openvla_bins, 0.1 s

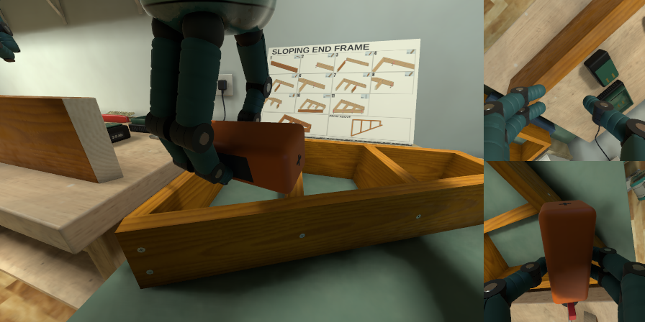R -10 -14 156, 2 77 64, -54 55 -64, 35, tips 0 -23 143, 12 29 147, -12 29 147. L -353 -169 233, -1 70 71, -49 -62 61, 44, tips 0 31 145, 12 -30 147, -12 -30 147. Base. Head 0 25. Camera 235, 0 -91 -42

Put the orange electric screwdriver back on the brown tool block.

146 123 127 124 124 120 40 128 128 128 128 128 128 128 128 128 128 128 128 128 128 128 88 128 128 128 128 128 128 128 128 128 128 128 128 128 128
